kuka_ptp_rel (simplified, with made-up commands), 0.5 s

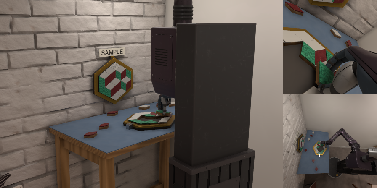R joints 67 61 -98 113 26 -64 94, 488 -246 54, 5 3 -100, 95 -32 3, 32, tips 12 14 105, 20 59 105, 5 59 106, -9 35 50, -18 34 45. Torso joints 729. Base. Camera -828 720 494, 82 -53 -21, -54 -84 0

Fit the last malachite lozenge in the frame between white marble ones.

PTP_REL {A1 -1.41, A2 -0.33, A3 -0.20, A4 -0.44, A5 -1.75, A6 0.36, A7 0.65}
GRIP(17.2)
